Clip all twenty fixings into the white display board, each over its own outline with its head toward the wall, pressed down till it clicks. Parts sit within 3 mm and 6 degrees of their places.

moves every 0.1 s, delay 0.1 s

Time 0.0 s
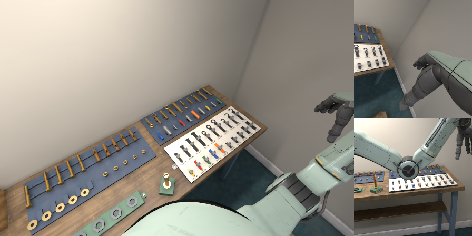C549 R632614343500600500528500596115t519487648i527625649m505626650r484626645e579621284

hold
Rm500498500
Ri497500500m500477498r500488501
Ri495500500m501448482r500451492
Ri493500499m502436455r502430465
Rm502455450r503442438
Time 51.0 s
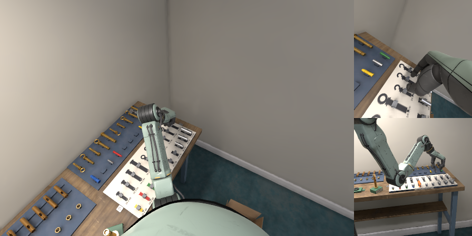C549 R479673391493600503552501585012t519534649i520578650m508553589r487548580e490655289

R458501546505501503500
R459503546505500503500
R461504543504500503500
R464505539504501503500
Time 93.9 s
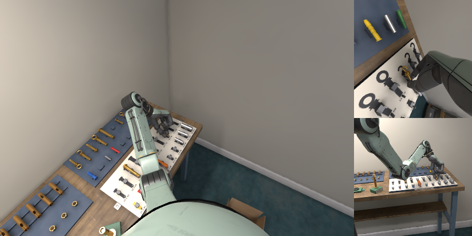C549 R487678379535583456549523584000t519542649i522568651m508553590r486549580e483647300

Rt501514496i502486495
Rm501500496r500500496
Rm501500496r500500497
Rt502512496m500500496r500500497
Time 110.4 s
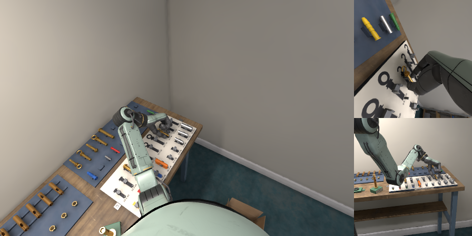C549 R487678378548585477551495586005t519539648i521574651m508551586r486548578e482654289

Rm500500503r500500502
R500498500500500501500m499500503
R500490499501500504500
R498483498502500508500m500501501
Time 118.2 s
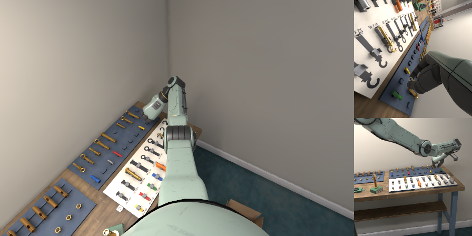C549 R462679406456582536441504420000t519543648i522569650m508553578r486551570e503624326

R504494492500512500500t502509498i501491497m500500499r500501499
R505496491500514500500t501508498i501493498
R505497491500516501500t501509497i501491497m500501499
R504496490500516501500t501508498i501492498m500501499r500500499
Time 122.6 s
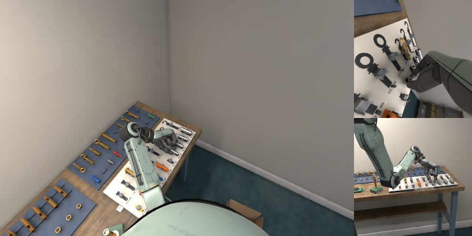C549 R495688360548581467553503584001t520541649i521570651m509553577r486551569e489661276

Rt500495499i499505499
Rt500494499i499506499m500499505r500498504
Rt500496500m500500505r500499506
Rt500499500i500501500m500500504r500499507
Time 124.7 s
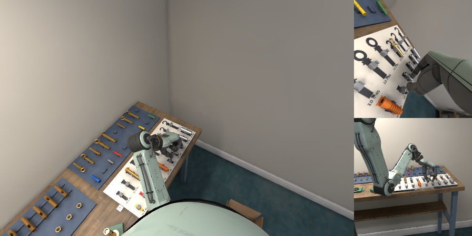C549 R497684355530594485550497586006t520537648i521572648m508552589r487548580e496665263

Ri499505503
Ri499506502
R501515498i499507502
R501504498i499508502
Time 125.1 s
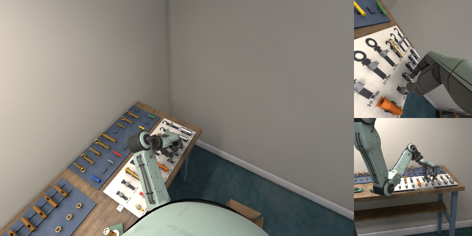C549 R497684355530594486550497586006t520537648i521571649m508552589r487548580e497665263

R500490499t500499500i499510502
R493480508499501503500i499510502
R480477518502501505500i500501500
R468482527504501506500i500497499
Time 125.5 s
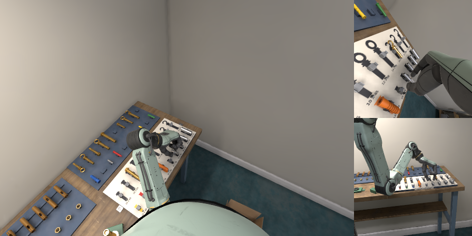C549 R494678356527595485551499586012t520536648i520582652m508552589r487548580e494664268

R459488534505501508500
R456493538506500509500i500497499
R456496539507500509500
R456497538507501509500i500499500
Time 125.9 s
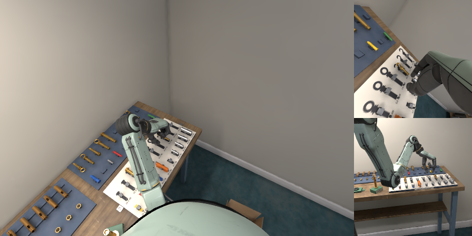C549 R476674371516598492552499586010t520536648i521577650m508552589r487548580e486658281

R455499537507501510500
R455501538508500510500
R456503538508500509500
R456505538508500509500
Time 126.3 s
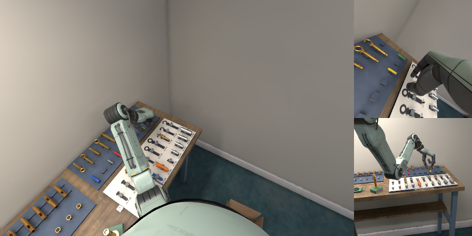C549 R456674389503600502553497585009t520536648i521577650m508552589r487548580e478651291

R457508537508500510500
R460511533507500509500
R465514529506500508500
R476515521505500506500
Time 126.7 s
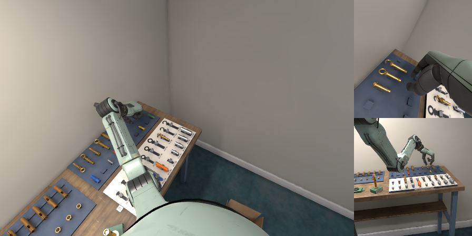C549 R437677405491599511554496584009t520536648i521577650m508552589r487548580e471644299

R486515512504500504500
R494510505
hold
hold
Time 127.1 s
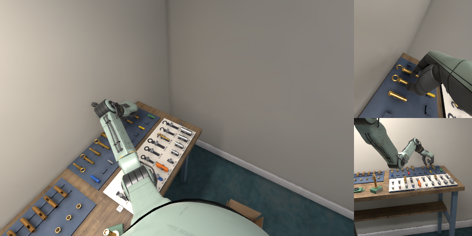C549 R431682410486598515554495584009t520536648i521577650m508552589r487548580e470642300

R500501500
hold
R500504500
R501510499
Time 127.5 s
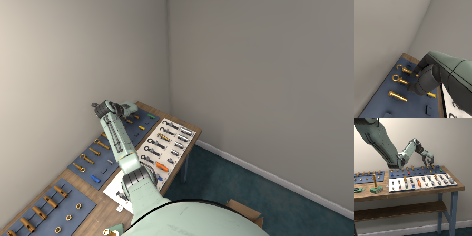C549 R431683410486598515554495584009t520536648i521577650m508552589r487548580e470643300

R501515499
R500514500
R500510500t500502500i501496500
R500506500t500504500i501494500
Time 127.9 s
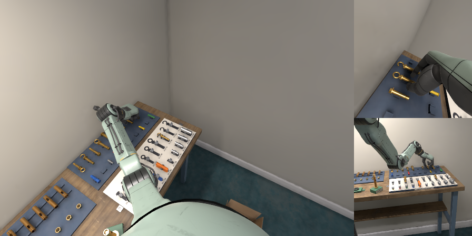C549 R431688410486598515554495584009t520536648i521577650m508552589r487548580e470643299

R500503500i501494500
R500501500t499504500i500494500
Rt499504500i500494500
Rt500504500i501494500
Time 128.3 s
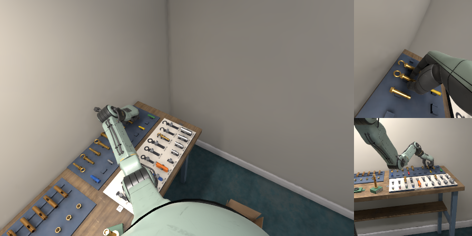C549 R431690410486598515554495584001t519540649i521569651m508552589r487548580e470643299

Rt501502499i501496498
Rt501509497i502489496m500500497r500500497
Rt502515495i503483493m500499496r500500496
Rt502517494i503482493
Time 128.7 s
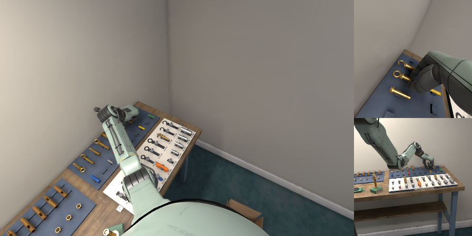C549 R431690410486598515554495584000t520542648i522567650m508552588r487548578e470643299

Ri503482493m500500496r500500497
R501494498m500500496r500500497
R504483495m500500496r500500497
R510475488m500500496r500501497
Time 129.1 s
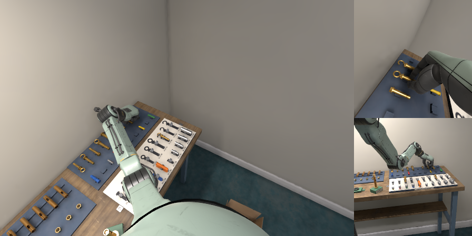C549 R432688409486598515554495584000t519542648i523567650m508552583r487548574e471644298

R518474479t502516495m500500496r500501497
R523476472500500501500
R527481466m500501497r500501497
R531486462500500501500
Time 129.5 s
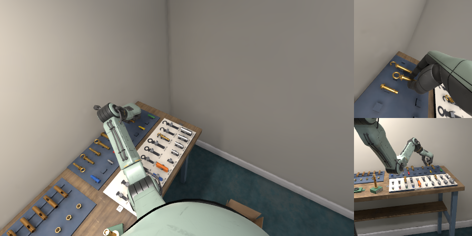C549 R440677399485598516554495584000t519542648i523567650m508552578r487550570e477652290

R535490458
R538494455500500501500t503516495m500501499r500502498
R539499453
R539504452500500500500
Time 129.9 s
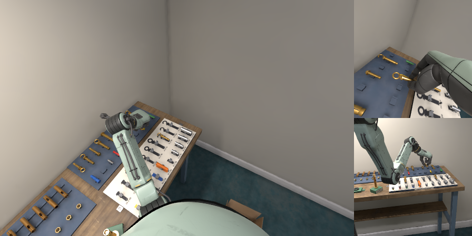C549 R455673380483597517554495584000t519542648i523567650m508554576r486551568e489662273

R537508455
R533513460500500501500
R525517470
R515519482
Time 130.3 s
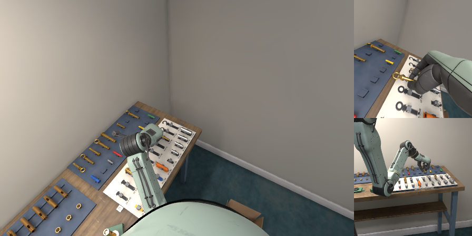C549 R470677362482597518554494584000t519542648i523567650m508554576r486552567e499667253

R507514492
R502507498t504517495
R500502500
hold
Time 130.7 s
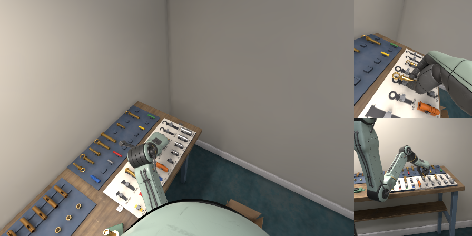C549 R473682358482597518554495584000t519542648i523567650m508554576r486552567e501667249

hold
R500506500500506500500
R500512501500510500500t504515495i502484494
R500512501500507500500t504512496i502487495
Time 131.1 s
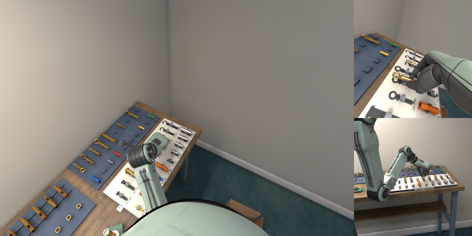C549 R473684358483597519559495581000t519542648i523567650m508554576r486552567e501667250

R500509501t503510497i501488496
R501505500t503509497i501490496
R501502499t502507498i501492498
R501501499t501503499i501498499
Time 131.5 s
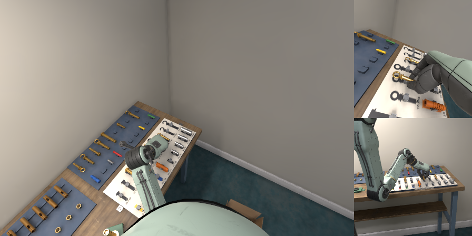C549 R473687359484597519562495578000t520541648i522567650m508554576r486552567e501667249

Rt500501500i501500500
Rt500499500i500501500
hold
Rt500499500i500501500
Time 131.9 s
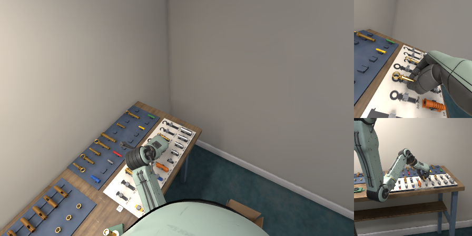C549 R473688358484597519562495578002t520540649i523569651m508554576r486552567e501667249

Rt501498500i500503500
Rt501496500i500504500
Rt500497500m500500501r500499501
Rt499499500i499503500m500499506r500498506
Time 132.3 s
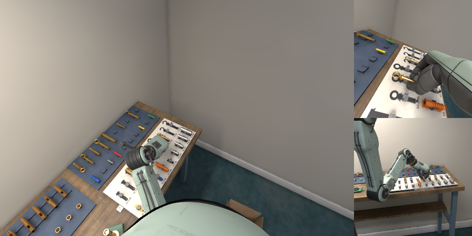C549 R473688358484597519562495578007t520537649i522572651m508554576r486552567e501667249

Rt499501500m500499505r500496508
Rm500499508r500497508
Ri499501500m500501505r500499506
Rm500501505r500500504
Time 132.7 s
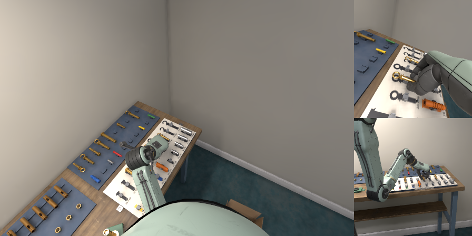C549 R473688358484597519562495578007t520537649i522574651m508552584r487548576e501667249

Rm500500503r500500503
R500499500499500499500m500500502
R499490500497498496500m500500502
R496482500494495493500
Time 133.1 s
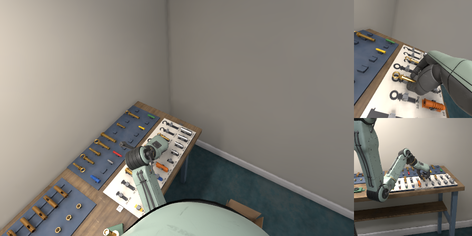C549 R473687358485597518562495579008t520537649i521575651m508553588r487548580e500667251

R487485497490492489500m500499502
R479494494488491486500
R484500496492494491500
R494504499497498497500
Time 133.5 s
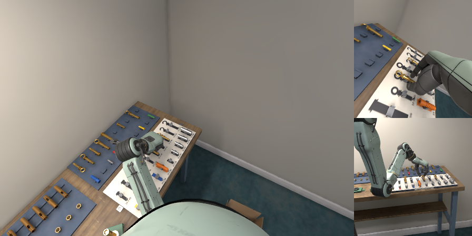C549 R467682356500600504552497586007t520537649i521575651m508552590r487548580e494665260

R501505499
R502504499
hold
R502503499
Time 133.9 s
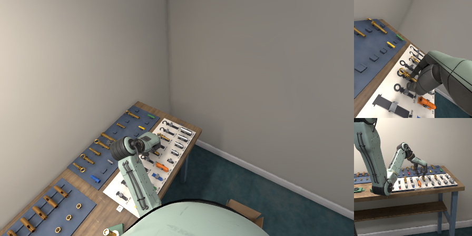C549 R467684356501600503551497586007t520537649i521574650m508552590r487548580e494665260

R502506499499500500500
R502510499i500501500
R502514499
R502517499i499502500
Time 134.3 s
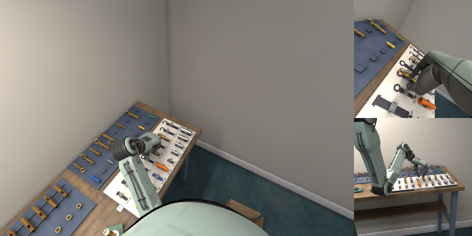C549 R468684357501600504551496586006t520537649i521573650m508552590r487548580e494666260

R502518498i499504501
hold
Ri499506502
Ri499507502
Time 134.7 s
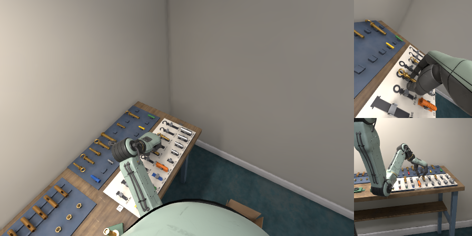C549 R468684357501600505551495586005t519537649i522571648m508552590r487548580e495666259

R501514497i498508502
R501502497i498508503
R501489498i498508503
R501488500
R501493500i500498499
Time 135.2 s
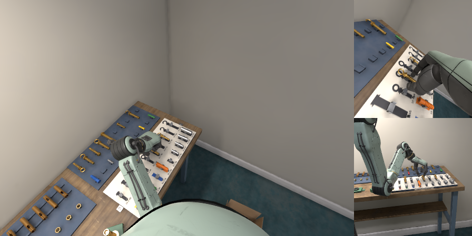C549 R468681356501600502551497586009t519537649i520579651m508552590r487548580e494665260

Ri501496499
hold
Ri500498500
hold
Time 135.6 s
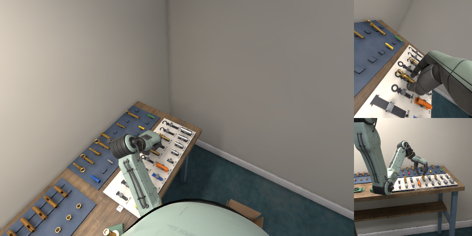C549 R468681356501600502551498586007t519537649i521576651m508552590r487548580e494665261

R499499501
R496492508501500501500
R491485518t500499500i500501499
R484485534502501502500t500497500i500503499
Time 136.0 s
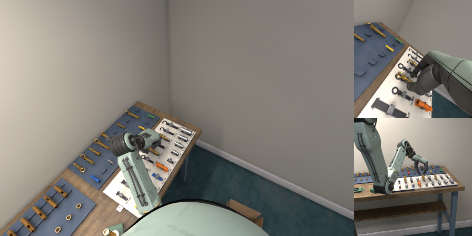C549 R466677360500600503551498586007t519537649i521575650m508552590r487548580e491664266

R478489548503501504500i500503500
R475493553503501504500
R474495554503500504500
R474498554504500504500
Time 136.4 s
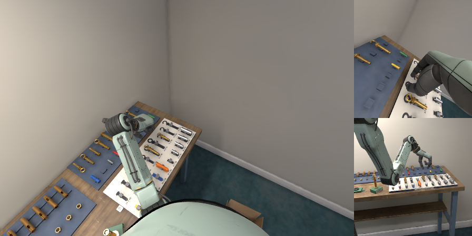C549 R456674382495600506552497585011t519534649i521578650m508552590r487548580e483657283

R475501554505501504500
R475504553505501504500
R476507551504501504500
R478510546504501504500
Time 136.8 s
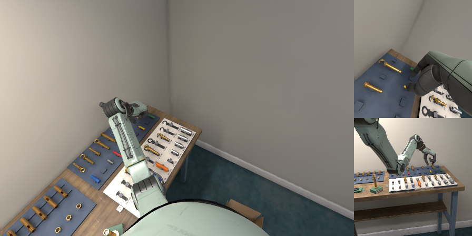C549 R445675406490599511554496584012t519534649i521578650m508552590r487548580e475646298

R481513541504500504500
R486515529503500503500
R492516516
R496511507502500501500
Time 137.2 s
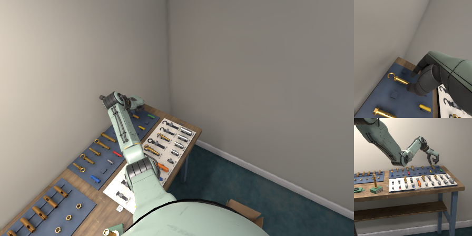C549 R439681419487598514554496584012t519534649i521578650m508552590r487548580e472637307

R499505502
hold
hold
hold
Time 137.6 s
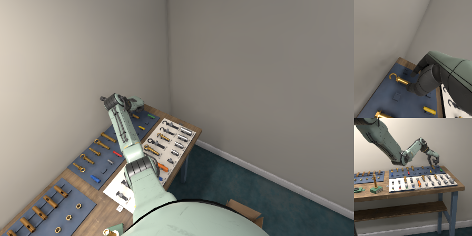C549 R438682420486598515554495584012t519534649i521578650m508552590r487548580e472638307

R500508499
R500514499
R500515499
R499511500t500502500i500498500
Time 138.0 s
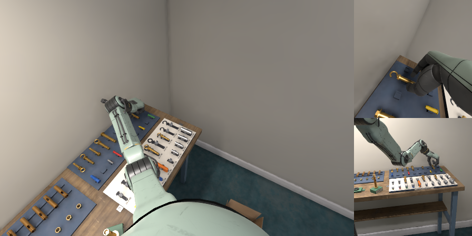C549 R438687420486598515554495584012t519534649i521578650m508552590r487548580e472638307

R500508500t500506500i500495500
R500504500i500494500
R500502500t500505500i501494500
Rt500504500i501494500
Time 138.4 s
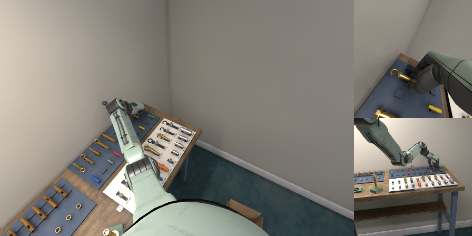C549 R438690420486598515554495584003t519540649i521572650m508552590r487548580e472638307

Rt500504500i501494500
Rt500503499i500496499
Rt501508497i501491496m500500497r500501498
Rt501514495i502486494m500499496r500500496
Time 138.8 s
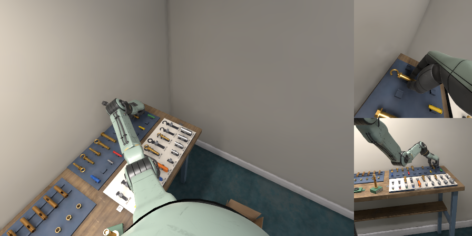C549 R438690420486598515554495584001t520541649i521569650m508552589r487548579e472638307

Rt501515495i502485494
Rm500500496r500500496
R501497499m500500496r500500497
R504488498m500500496r500500497
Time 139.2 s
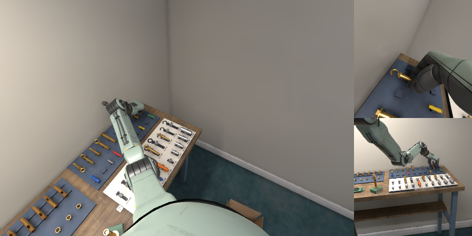C549 R438689420486598515554495584000t519542648i522569650m508552584r487548574e472638306

R510478497500500501500m500500496r500501497
R523473494
R536473489501500501500t502514495m500500496r500501497
R545478486
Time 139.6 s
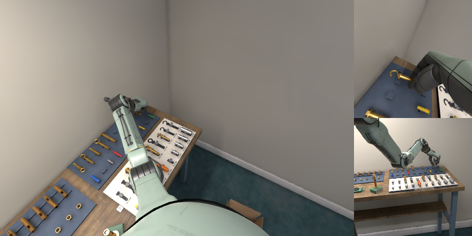C549 R448679417485598516554495584000t519542648i522569650m508552579r487549571e478643303

R551484484m500501497r500501497
R554490483500500501500
R555495483
R555500483500500501500t503514496m500501499r500501499
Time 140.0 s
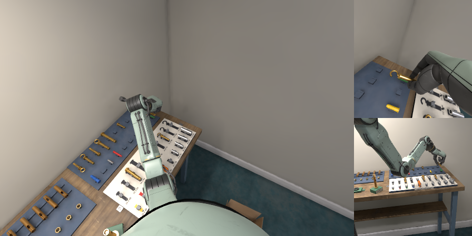C549 R470674409484597517554495584000t519542648i522569650m509553577r487550568e489652295

R554504483
R549509485500500501500
R543513487
R530516491
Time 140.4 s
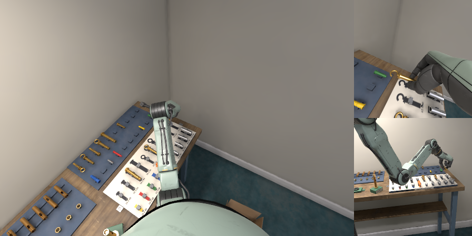C549 R492677403482597517554496584000t519542648i522569650m509554576r486551567e499658286

R517516495
R506511498
R501504499
hold
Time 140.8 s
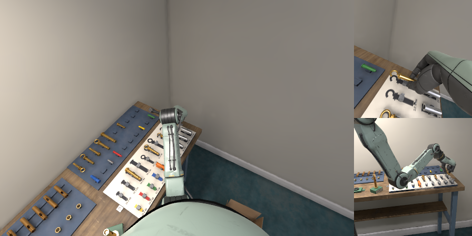C549 R496682401482597517554496584000t519542648i522569650m509554576r486551567e501659283

hold
R500506500501502500500
R500512500501504500500
R500513499500503500500
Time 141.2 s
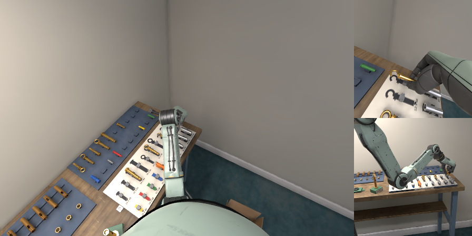C549 R496685401483597518557495582000t519542648i522569650m509554576r486551567e500659282

R500509500
R501505500
R502502499t502511497i502490497
R501501499t501504499i501496499
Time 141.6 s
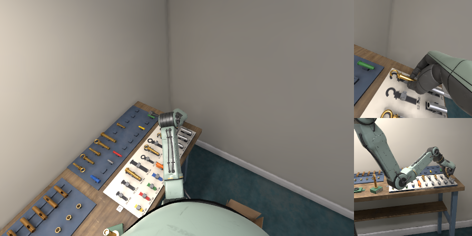C549 R497688401483597518558495582001t519542648i522569650m509554576r486551567e500660281

Rt500499500i500501500
hold
Rt500499500
Rt500499500i500500499
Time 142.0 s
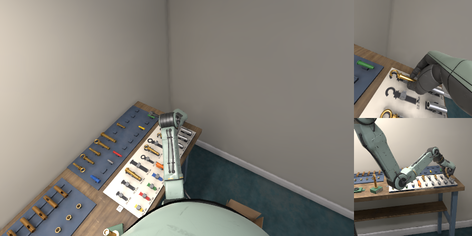C549 R497688401483597518557495582003t519540648i522571650m509554576r486551567e500660281

Rt500497500i499503500
Rt500497500i499503500
Rt500498500m500500501r500500501
Ri500502500m500500502r500498506
